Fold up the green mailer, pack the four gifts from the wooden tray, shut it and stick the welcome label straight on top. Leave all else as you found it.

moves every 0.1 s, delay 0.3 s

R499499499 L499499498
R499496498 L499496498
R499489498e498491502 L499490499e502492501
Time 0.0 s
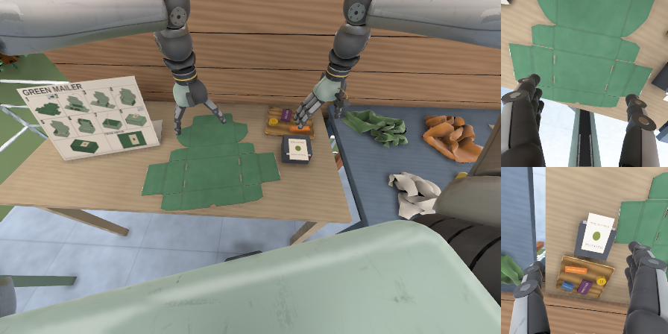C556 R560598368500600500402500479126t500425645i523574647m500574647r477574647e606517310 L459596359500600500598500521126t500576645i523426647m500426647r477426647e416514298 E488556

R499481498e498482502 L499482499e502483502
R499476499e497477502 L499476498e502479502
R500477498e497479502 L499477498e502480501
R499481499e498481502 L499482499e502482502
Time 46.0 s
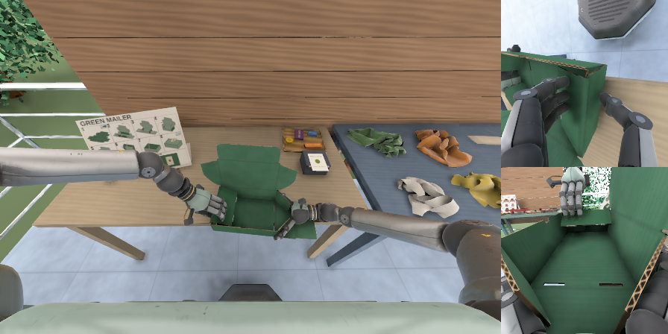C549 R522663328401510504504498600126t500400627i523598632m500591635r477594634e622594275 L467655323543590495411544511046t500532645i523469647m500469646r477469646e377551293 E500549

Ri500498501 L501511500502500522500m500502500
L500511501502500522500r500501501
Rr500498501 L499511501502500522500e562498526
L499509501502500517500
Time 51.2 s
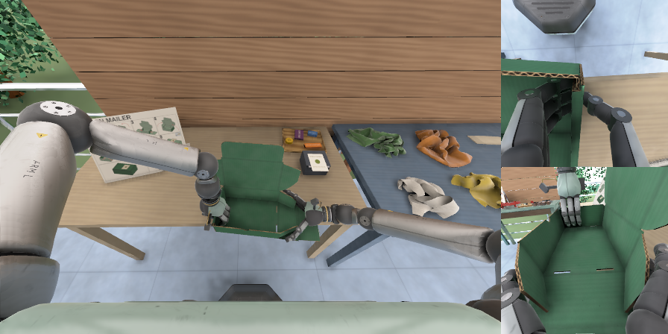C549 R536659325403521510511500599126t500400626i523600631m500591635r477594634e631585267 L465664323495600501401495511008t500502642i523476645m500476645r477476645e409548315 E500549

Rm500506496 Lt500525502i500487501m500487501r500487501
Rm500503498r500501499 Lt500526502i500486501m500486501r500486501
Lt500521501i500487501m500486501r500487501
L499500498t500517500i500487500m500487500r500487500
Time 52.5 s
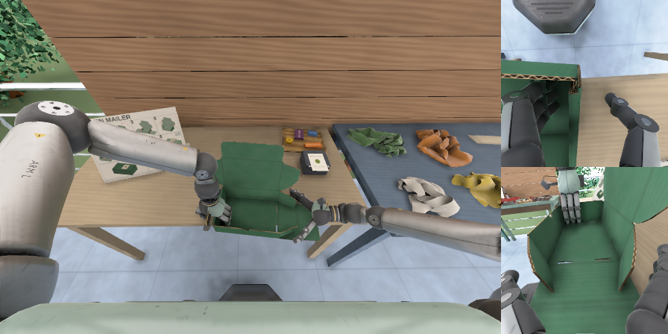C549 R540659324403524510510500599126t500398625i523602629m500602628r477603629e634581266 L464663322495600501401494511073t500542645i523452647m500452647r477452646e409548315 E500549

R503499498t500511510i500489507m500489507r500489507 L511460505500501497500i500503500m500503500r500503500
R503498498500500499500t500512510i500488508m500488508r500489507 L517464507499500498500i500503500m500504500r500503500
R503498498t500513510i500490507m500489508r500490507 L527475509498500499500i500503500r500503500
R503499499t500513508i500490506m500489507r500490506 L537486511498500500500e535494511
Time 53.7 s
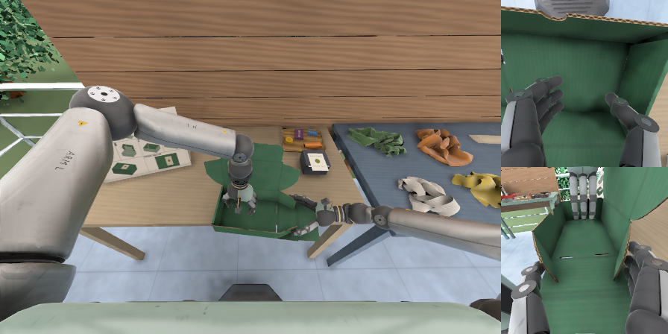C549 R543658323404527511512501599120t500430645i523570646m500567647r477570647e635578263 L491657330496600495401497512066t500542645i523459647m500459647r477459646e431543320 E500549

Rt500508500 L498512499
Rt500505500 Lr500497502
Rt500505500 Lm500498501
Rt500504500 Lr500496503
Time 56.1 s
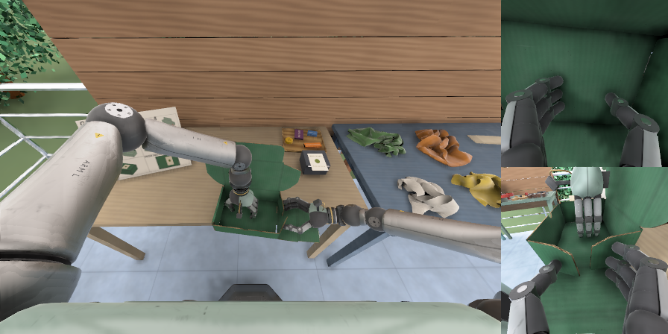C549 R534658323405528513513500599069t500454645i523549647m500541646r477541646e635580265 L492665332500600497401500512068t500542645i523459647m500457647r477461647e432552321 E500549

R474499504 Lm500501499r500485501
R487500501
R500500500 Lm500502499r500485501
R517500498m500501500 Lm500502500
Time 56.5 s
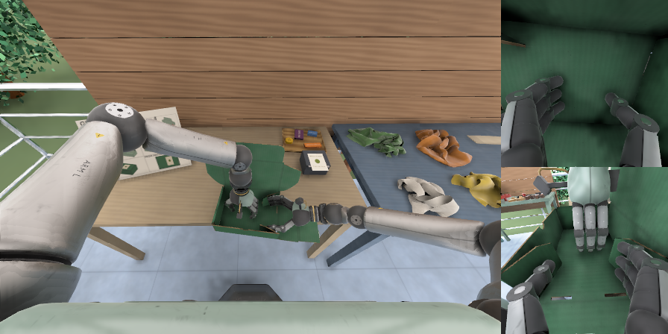C549 R519657325405527513514501599098t500442646i523558647m500558647r477558647e630584271 L492665332500600497401500512069t500542645i523459647m500456647r477461647e432552321 E500549

R535499495 L499508499r500485501
R546498493 Lr500485502
R550498493
R539498495
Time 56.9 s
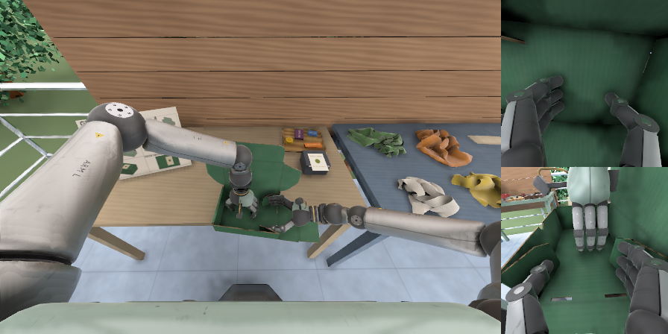C549 R522657324405528513514500599100t500441645i523558647m500559647r477559646e630585271 L492665332500600497401500512067t500542645i523459647m500458647r477460646e432552321 E500549

R518499498t500499500m500501500r500501500
Lr500484501
R498500500
hold
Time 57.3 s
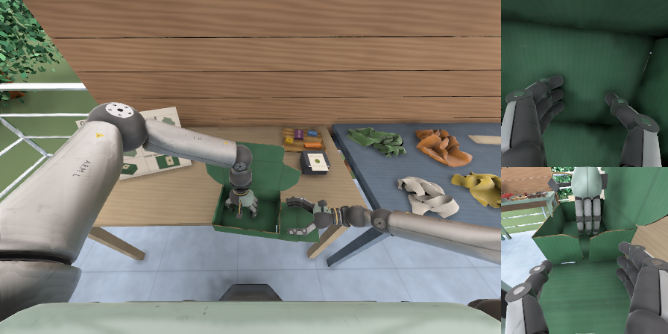C549 R541657322405528514514500599102t500440645i523559647m500559647r477559646e636578263 L492665332500600497401500512066t500542645i523459647m500459647r477460647e432552321 E500549

hold
R500500500
R500501500 Lr500484501
hold
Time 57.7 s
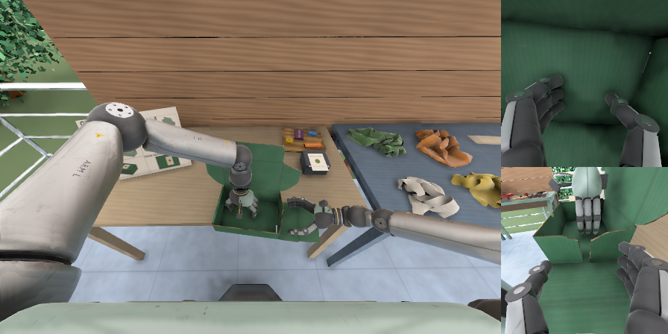C549 R541657322405528513514500599103t500439645i523559647m500560647r477560647e636578262 L492665332500600497401500512066t500542645i523459647m500459647r477459646e432552321 E500549

hold
hold
R508497488512498498500t500504500i500497500m500496500r500496500
R517494475524496497500t500507500i500494500m500493500r500493500
R521492470528496496500t500510500i500491500m500490500r500490500e512481477
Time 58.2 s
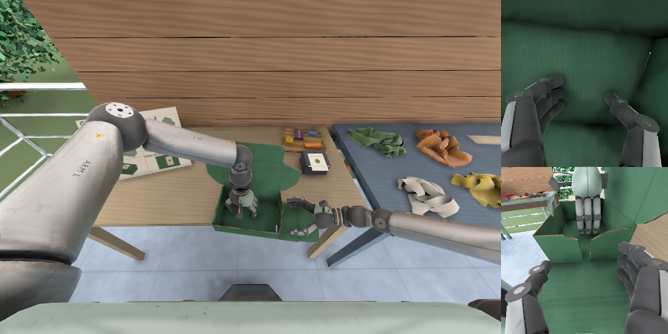C549 R541657322405528513514500599103t500439645i523559647m500560647r477560647e636578262 L492665332500600497401500512066t500542645i523459647m500459647r477459646e432552321 E500549

R520493470528496496500t500510500i500489500m500489500r500489500
R519494471528495497500i500489500m500489500r500488500
R517498469528495497500t500506500i500489500m500489500r500488500 L499507499
R514504468528496496500t500505500i500489500m500488500r500488500 Lr500483501
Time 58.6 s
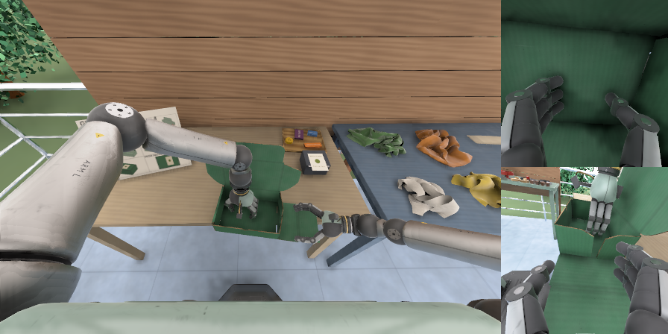C549 R547655313405527517510472596092t500444645i523554647m500554647r477553646e640573255 L492666332499600497401500512066t500542645i523459647m500459647r477459646e432552321 E500549

R510512464528497496500t500507500i500488500m500488500r500488500
R508518461528497496500t500508500i500490500m500494500r500495500 Lm500501499
R507521462528498495500t500509500i500495500m500495500r500495500
R506523467528498495500t500509500i500496500m500496500r500497500 Lr500484502
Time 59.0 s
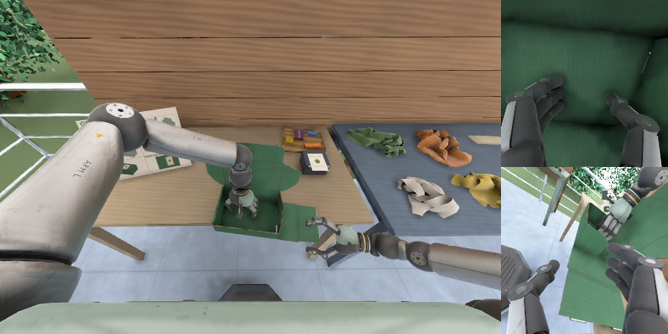C549 R554655300406524523501434575071t500452645i523541647m500540647r477539646e643567246 L492666332499600497401500512066t500542645i523459647m500459647r477459646e432552321 E500549

R505526475526497495500t500510500 Lm500499500
R503535492522497495500t500508498i500494499m500495499r500495499
R501542508518497495500t500501500i500499500m500499500r500499500e482544519 L500508499
R500542519515497496500t500502500 Lr500484501
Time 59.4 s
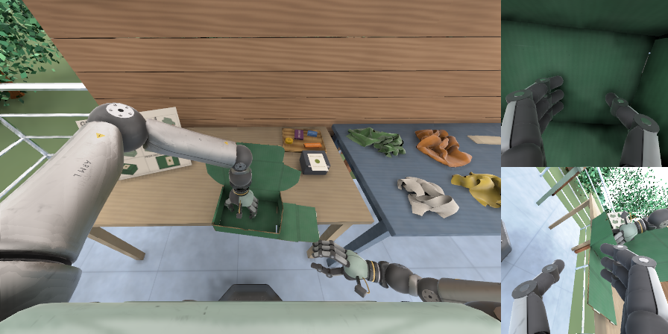C549 R557662286406520529495411546057t500459645i523533647m500533647r477533647e642572243 L492666332499600497401500512065t500542645i523459647m500460646r477459646e432552321 E500549

R501536526512498496500
R502523531507499497500t500502500
R504508536503500498500
R504489530
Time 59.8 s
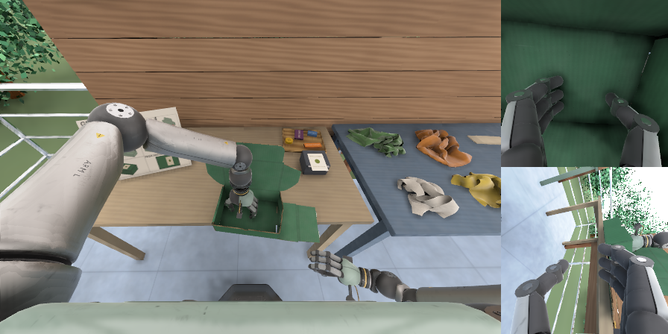C549 R559680286406517530486402513046t500466645i523529647m500530646r477530646e635589250 L492666332499600497401500512066t500542645i523459647m500459646r477459647e432552321 E500549

R502472520501500499500
R499460510503500499500
R496454505505499498500 Lr500483500
R490453505511496496500
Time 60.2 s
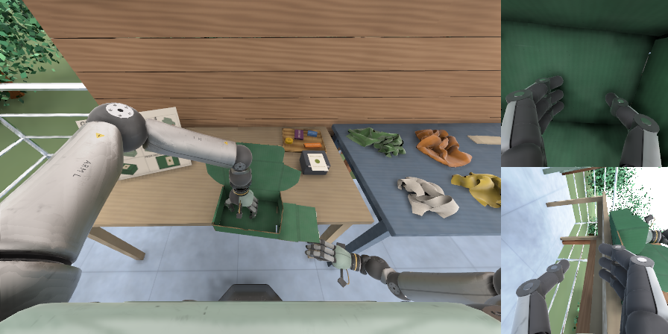C549 R560686298406517531484402506045t500467645i523530647m500530647r477530647e632594254 L492666332500600497401500512066t500542645i523459647m500459646r477459647e432552321 E500549

R484455508515493496500
R478459510512488496500
R472462512506484496500e503477511
R467468513497485495500r500502500
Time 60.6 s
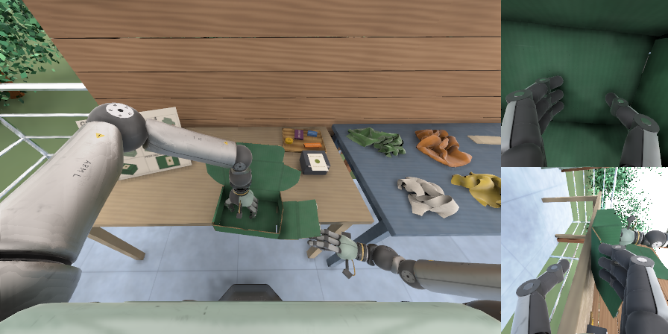C549 R559666303406518530480402495044t500467645i523530647m500529647r477530647e639577252 L492666332499600497401500512066t500542645i523459647m500459646r477459646e432552321 E500549

R464475515489489494500
R463481516484497492500
R465485518483504491500r500502501 Lr500484501
R478492511489505494500r500502501
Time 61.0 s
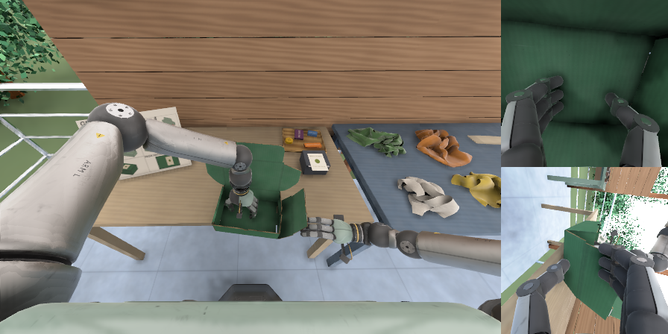C549 R547649307403522514476405482045t500467645i523530647m500530647r477529646e641567255 L492666332499600497401500512066t500542645i523459647m500459646r477459646e432552321 E500549

hold
hold
hold
hold
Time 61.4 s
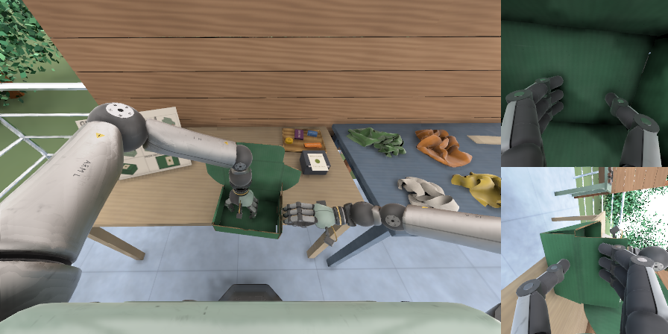C549 R535643313406533508467406502045t500467645i523530647m500530647r477530647e640566261 L492666332499600497401500512066t500542645i523459647m500459646r477459646e433552321 E500549

R492502501499501491500r500501500 Lr500484502
R486504501498503483500
R484505501498503480500
R485507500497503479500
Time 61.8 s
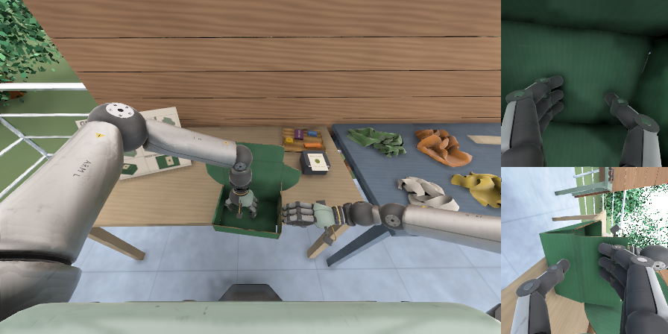C549 R534643313406534509466406503045t500467645i523530647m500530647r477531647e640566261 L492666332499600497401500512066t500542645i523459647m500459646r477458646e432552321 E500549

R488508500497502479500r500499500
R491509501497500480500r500499500e487493531
R493510501497500481500r500499500e482492536
R493510501498500481500r500499500
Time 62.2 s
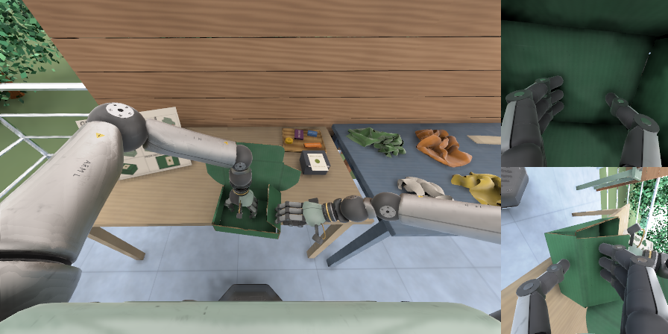C549 R528646314420558511442419508045t500467645i523531647m500530647r477532647e638564266 L492666332499600497401500512066t500542645i523459647m500459646r477459647e432552321 E500549

R494509501498500481500
R494509501497500481500
R494509501497500480500i500499500r500499500
R495510501497500479500
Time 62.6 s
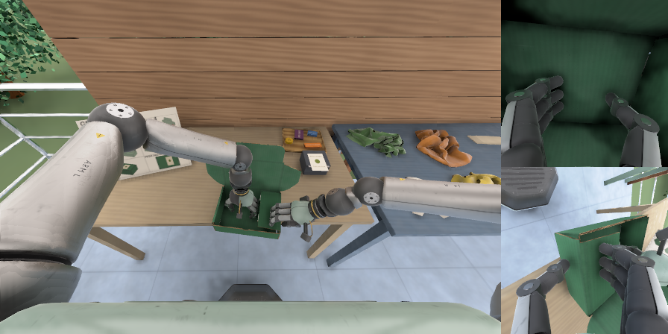C549 R526650314439579509422438511046t500467645i523531647m500531647r477531647e632561279 L492666332499600497401500512066t500542645i523459647m500459646r477459647e432552321 E500549

R495511501497500478500
R496511501496500478500e439488545
R498511500496500478500
R500511501497500478500m500499500
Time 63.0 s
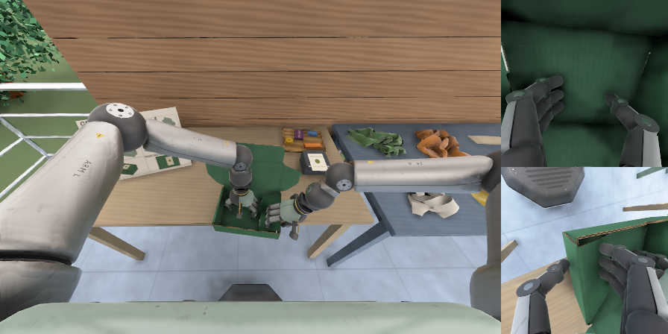C549 R524654314463593506408463513046t500467645i523531647m500531647r477531647e618558297 L492666332499600497401500512066t500542645i523459647m500459646r477459647e433552321 E500549

R501512501497500478500
R501510501498500482500
R501505500499500489500r500498500 Lr500485501
hold
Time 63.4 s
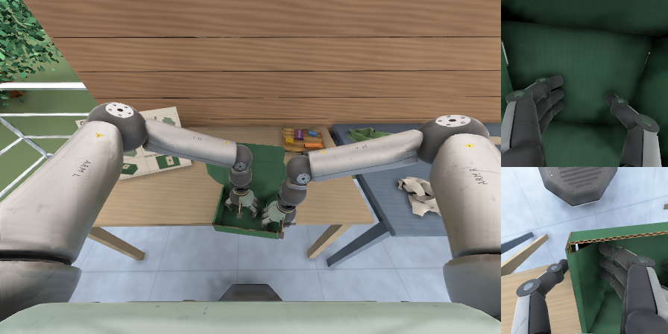C549 R524658314495600501401495514046t500467645i523531647m500531647r477531647e594554313 L492665332500600497401500512066t500542645i523459647m500459646r477458647e433552321 E500549

hold
R502501500t500502500r500499500 Lr500486501
R503501500500500499500t500505500
Rt500505500m500500501 Lr500486501
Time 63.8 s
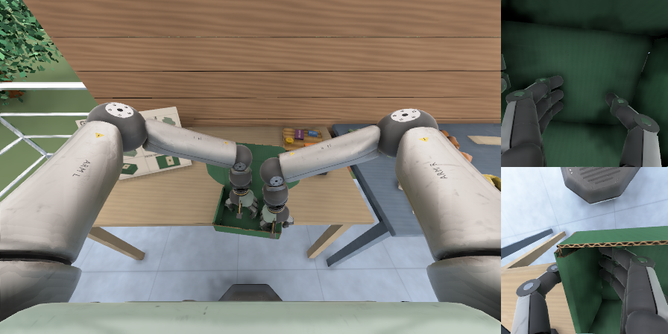C549 R525661314512599498402512514045t500467645i523531647m500531647r477531647e580554318 L493666332500600497401500512066t500542645i523459647m500459646r477458647e433552321 E500549

Rt500505500m500500501
Rt500505500m500500499 Lr500487501
Rt500505500m500500499
Rt500505500
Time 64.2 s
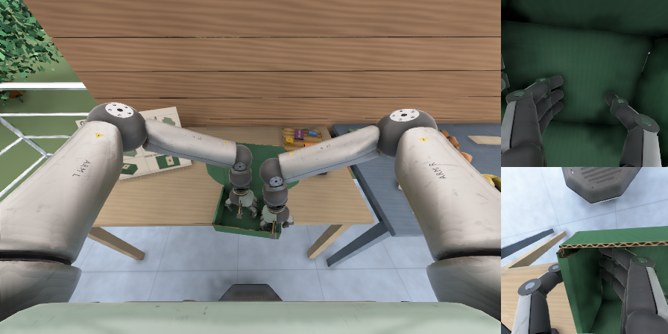C549 R525661314513599499402513514043t500470645i523531647m500531647r477531647e579554318 L492666332500600497401500512066t500542645i523459647m500459646r477458647e433552321 E500549

Rt500505500
R502500499t500505500r500499500 Lr500487501
R502499499t500505500
R502498500500500501500t500505500
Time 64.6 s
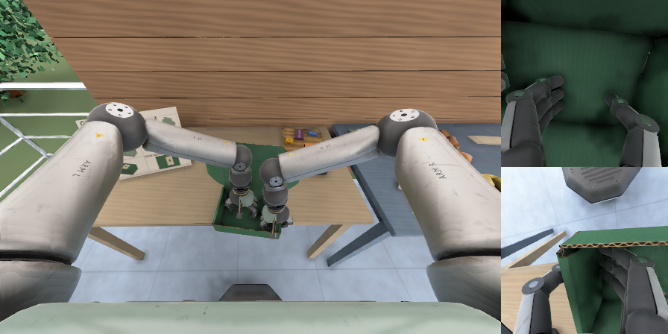C549 R525661314513599499402513514038t500476645i523531647m500531646r477531647e579554318 L492666332500600497401500512066t500542645i523459647m500459646r477458647e433552321 E500549

R501497500t500505500 Lr500488501
R500497500500500502500t500512495i500493498m500494499r500492498
R500497500500500502500t500523488i500486496m500487497r500485496
R499497500500500502500t500531481i500480494m500482495r500480494
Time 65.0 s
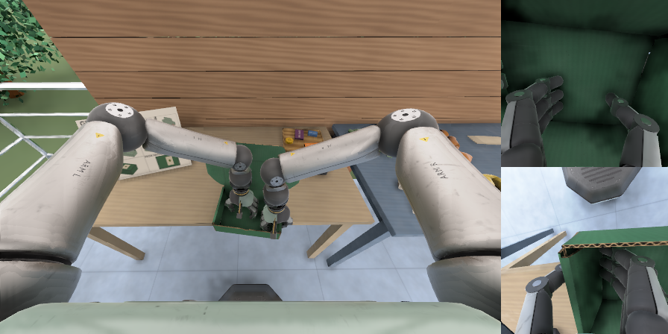C549 R526661314513599499402513514033t500481645i523531647m500531646r477531647e580554318 L492666332500600497401500512066t500542645i523459647m500459646r477458646e433552321 E500549

R498496501501500502500i500485497m500486497r500485496
R496496501t500529483i500487497m500488497r500486496
R495496501500500501500m500490498r500488497
Rt500524486i500490498m500492498r500491498 Lm500500501r500485502
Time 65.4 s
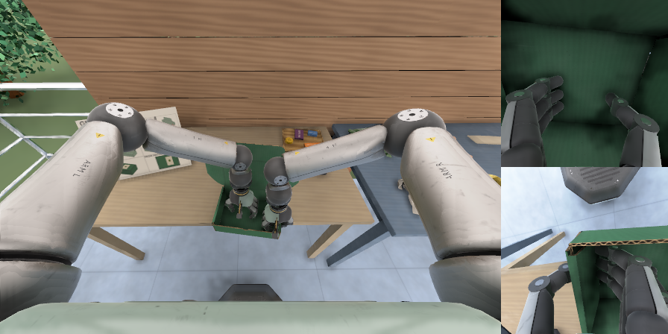C549 R526660314510599498402511514019t500487643i523523645m500523645r477523645e582553317 L492666332499600497401500512066t500542645i523459647m500459646r477459646e432552321 E500549

Rt500523487i500490497m500492498 Lr500484502
Ri500489497r500491498 Li500499500
Rt500525485i500489496m500491497r500490497 Lr500483502
Ri500488496m500490497
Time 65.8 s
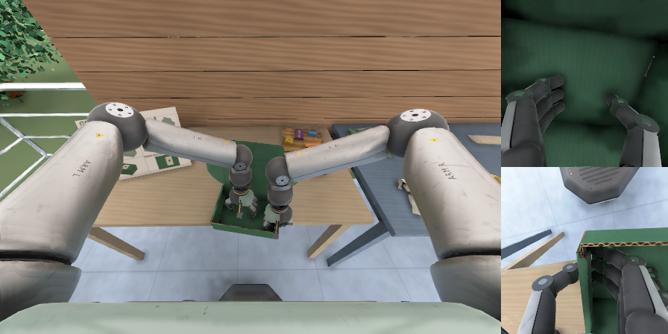C549 R526660314510600498402510514005t500494641i523516644m500516644r477516644e583553317 L492665332499600497401500511065t500542645i523460647m500459646r477461646e432551321 E500549

Rt500526484 Lm500499500r500482501
L499505497t500498500i500502500m500502500r500494502
R494496501 L496493497498502502500t500495500i500505500m500505500r500503501
R494495501i500487495 L493477497498502500500t500491500i500509500m500509500r500508500e491481499
R497497498500500500500 L489462499500499496500t500489500i500511500m500511500r500512499
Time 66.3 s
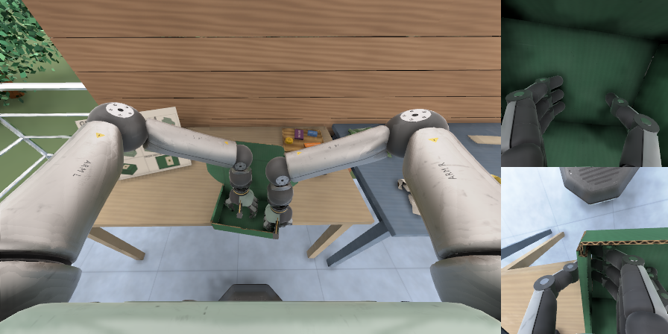C549 R526660314510600498402510514004t500494642i523516645m500516644r477515644e583553317 L492665332499600497401499511065t500542645i523459647m500459647r477461646e432551321 E500549

R497498498t500524485m500488496r500488496 L488456497500494493500t500495500i500505500m500505500r500505499
R496499503500499500500 L486461498497488491500t500495500i500505500m500505500r500505500
R495499510 L484470501494485489500i500502500m500502500r500502500
R494500517500498499500 L483482505489482487500t500486497i500508499m500508499r500508499
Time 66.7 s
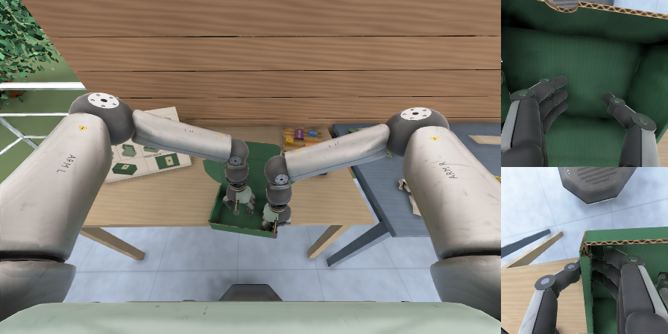C549 R525659314509600499401509514004t500495642i523517645m500517645r477516645e582553316 L490659331500600496401501512054t500537645i523465647m500465647r477465647e426545319 E500549

R493500521500497499500 L483491508486481486500t500498500i500502500m500502500r500502500
R492500523500497500500 L482496509484480486500t500491498i500505499m500505499r500505499
R492500523500497500500e489496503 L483496509484480486500t500504501i500498500m500498500r500498500e471515484
R493499523500497500500 L483496509484480487500
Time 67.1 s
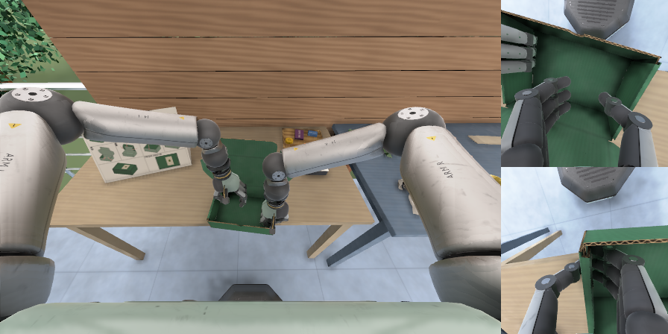C549 R523659317508600499401509513004t500495642i523517645m500517645r477517645e581553317 L484644332516598492401516493043t500531645i523470647m500471647r477471647e406542313 E500549

R493499524501497500500 L483495509484480487500
R492499524501497500500 L483495510484479486500r500499501
R492500523500497499500 L483495511484480486500
R493500523500497499500 L483495511484480486500
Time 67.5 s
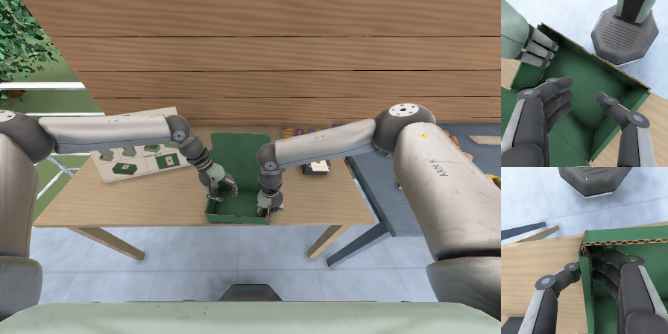C549 R520659328509600499401509508004t500495642i523517645m500517645r477517645e576551318 L476641336544587477416530455036t500527644i523473646m500473646r477473646e392549306 E500549

R493499524500497500500t500523485m500487495 L484494511484480486500
R493499524500497500500 L484494511484480487500
R494499523501497500500 L484494511484480487500
R494500520501498500500 L483494512484479486500
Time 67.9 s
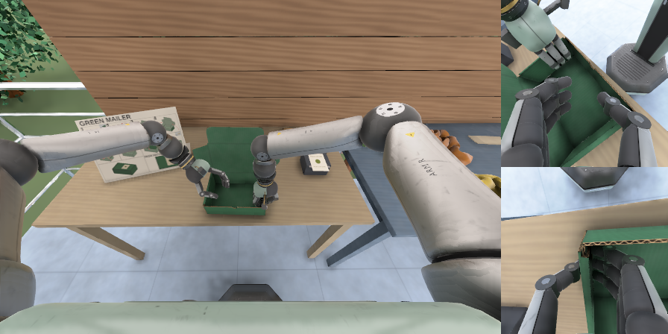C549 R516659339509600500400509503004t500495642i523517645m500517645r477517645e571551319 L469639341568569475441530425039t500529645i523472646m500472646r477472647e383557298 E500549

R495501516500498500500 L483494513484479486500
R497503510 L483494513485480486500
R499504505 L484494512486482487500
L490496507491488492500
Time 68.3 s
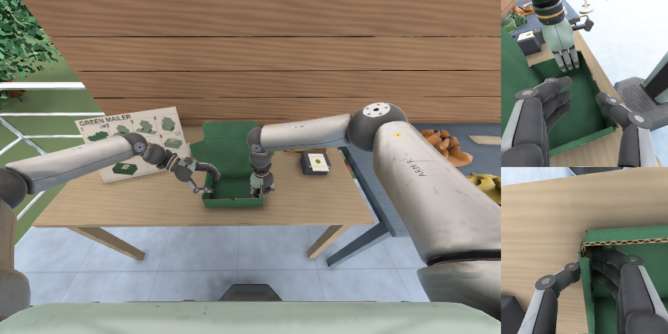C549 R513659350509600500400509499004t500495642i523517645m500517645r477517645e565552319 L462636347586548484473517405040t500529645i523472646m500472646r477472647e376566289 E500549

hold
hold
hold
L501499499500500500500
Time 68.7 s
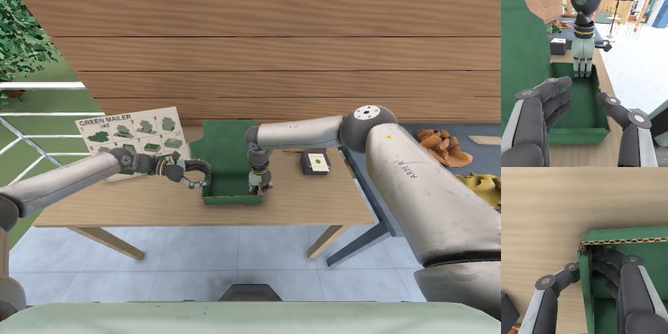C549 R512660353509600500400509498004t500495642i523517645m500517645r477517645e562553320 L456634353595532498498501400040t500529645i523472646m500472646r477472647e372574280 E500549

R501500499500500499500
R501499499t500512493i500493497m500493497r500493498
R501498499500500500500t500501500i500499500m500499500r500499500 L501500498
Rt500499500i500501500m500501500r500501500
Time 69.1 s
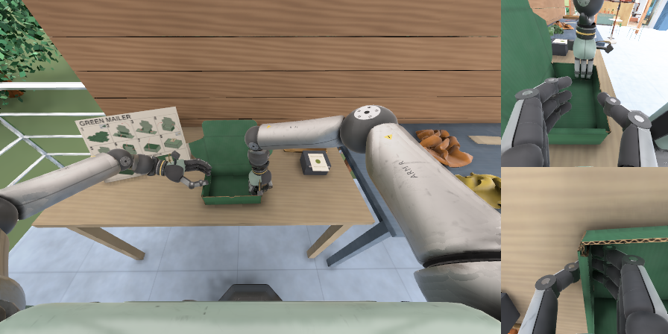C549 R512660353508600500400508498004t500495642i523517645m500517645r477517645e562553320 L455634353595531500500500400040t500529645i523472646m500472646r477472647e371575280 E500549

L501500498
Rt500500499i500501500m500501500r500501500 L501500499
Rt500500499i500501500m500501500r500501500 L500501499500499500500
R501499499t500495500i500505500m500505500r500505500
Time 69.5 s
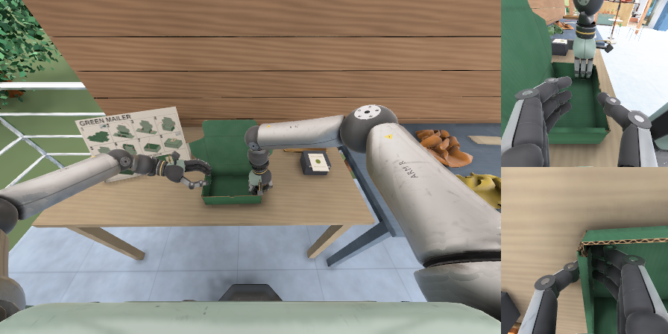C549 R512660353509600501400509498007t500493643i523518646m500518645r477518645e562553320 L455634353595531500500500400040t500529645i523472646m500472646r477472647e371575280 E500549

Rt500485501i500510501m500511501r500511501 L500500498
R501494499500500502500t500478501i500512501m500513501r500513501e502494500 L501500498
R501486500500500505500t500482501 L501501498
R501477502500501508500t500489501m500505500r500504500
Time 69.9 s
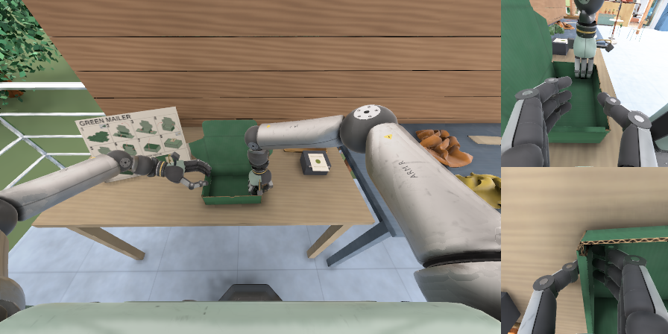C549 R512660353509600501400509498011t500492643i523520646m500520645r477520645e562553320 L455635353595531500501500400040t500529645i523472646m500472646r477472647e371575280 E500549

R502469504499504513500i500501500m500501500 L501500498
R503468504498510517500i500499500m500499500r500499500 L501500498
R504473503497517518500i500498500m500498500r500498500 L501501498
R505478503495521518500t500499500i500497500m500497500r500497500 L500501499500499500500
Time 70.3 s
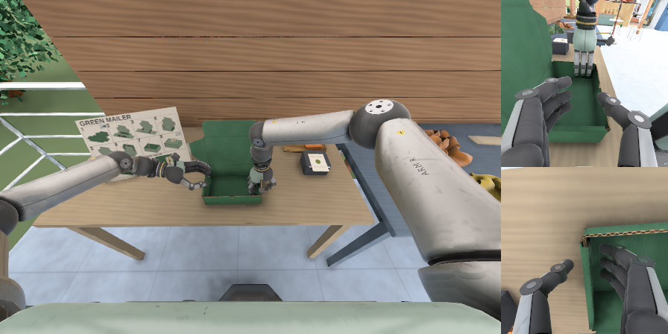C549 R512655354502600500400502498042t500473644i523531647m500532646r477532646e568549319 L455636352595531500501500400040t500529645i523472646m500472646r477472647e371576280 E500549

R505481502494523518500m500497500r500497500 L500500499
R503485501492522518500 L500500499
R500490498489520517500
R499495496486519517500 L500500498
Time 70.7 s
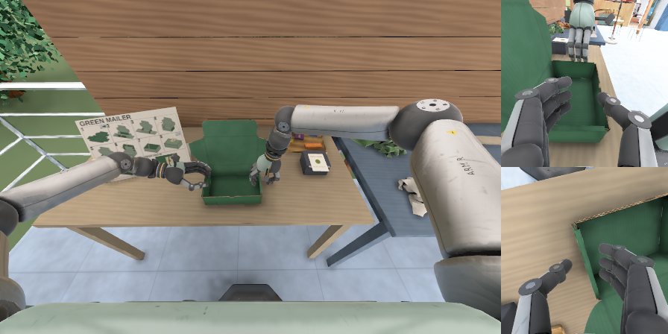C549 R512643356477597499405477521042t500471645i523530647m500531646r477530646e587549315 L455636352595531501501500400040t500529645i523472646m500472646r477472647e371576279 E500549

R497499496483518517500e516520490 L500501498
R497500496482517517500
R496499496482517517500 L501500499
R496499495482517517500 L500500499500499500500
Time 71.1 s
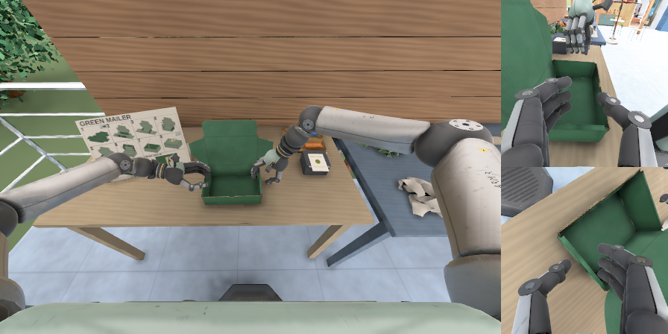C549 R512638356452588495425462554040t500471645i523528647m500529646r477528646e601556309 L454637352595531501501500400040t500529645i523472646m500472646r477472647e371576279 E500549

R497499496482517517500 L500500498
R497499497482517516500 L500500498
R497499497482517516500
R498499497483518517500 L500501498
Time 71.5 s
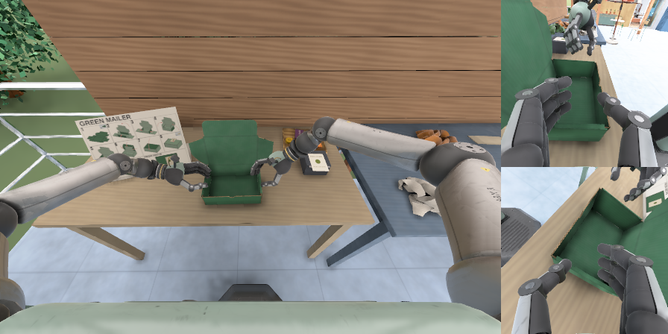C549 R509637354429570489452465580040t500470645i523528647m500529646r477528646e607567303 L454637352595531502502499400040t500529645i523472646m500472646r477472647e371576279 E500549

R498499497483518517500 L500501498
R498501498485515515500 L500503498
R499506498488511511500 L501507499
R499511499493507507500 L501512499
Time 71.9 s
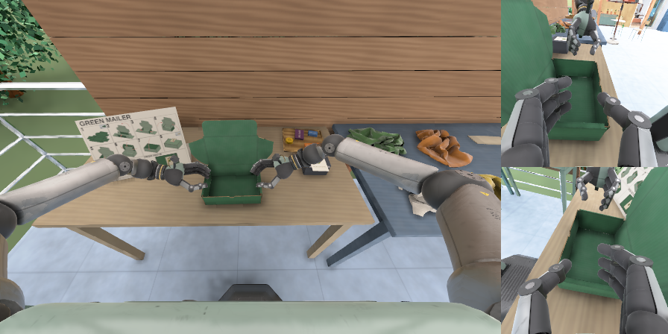C549 R507636353412548494483481597040t500470645i523528647m500529646r477528646e613580295 L454638352595531502502499400040t500529645i523472646m500472646r477472647e370576278 E500549

R499516499 L500516500
R500518499 L500518500
R500518499 L500517499501499500500e505506506
R501516498 L500516498
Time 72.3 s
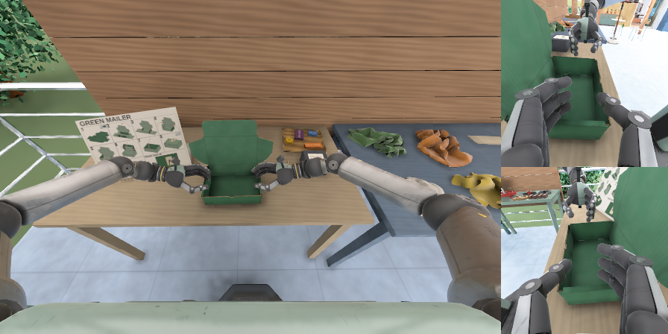C549 R507638354405532502502498600040t500470645i523528647m500529646r477528646e615590288 L454641352595531502502499400040t500529645i523472646m500472646r477472647e371578279 E500549

R502515498 L499516498
R502515499r500500501 L499515499r500499500
R502514500
hold
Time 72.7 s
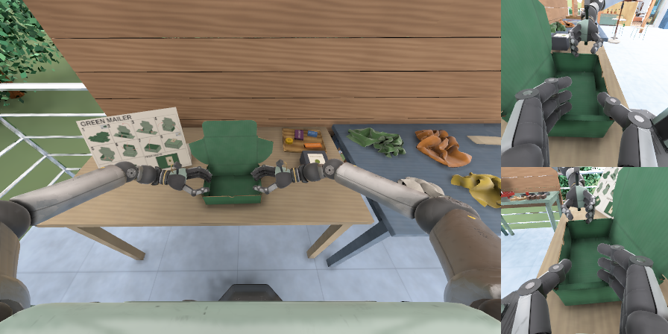C549 R506643355405530503502496600040t500470645i523528647m500529646r477528646e612592289 L454646353595530504503504400040t500529645i523472646m500472646r477472647e373580282 E500549

hold
hold
R502498499t500496500i500504500m500503501r500505501e503495501 L498498498
R503483499t500495500i500505500m500504501r500507501e508489501 L498483498494500500500
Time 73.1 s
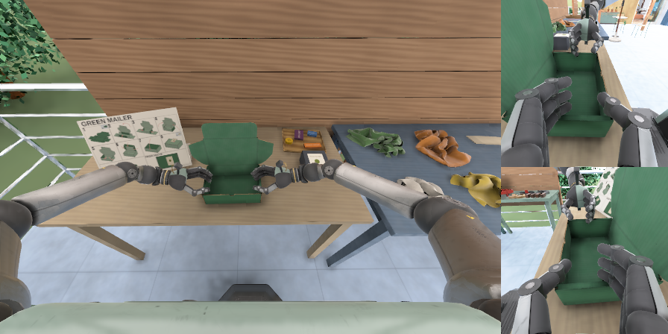C549 R506643356405530504502494600040t500470645i523528647m500529646r477528646e612593290 L454646354595531504503506400040t500529645i523472646m500472646r477473646e373580283 E500549

R504474499498497500500m500504500r500507500 L497474500499502501500
R508471497504492500500r500504500 L496472499505504503500
R513480495510486498500r500500499 L491481498512508506500
R519491497513481497500 L488491500518511509500r500501500
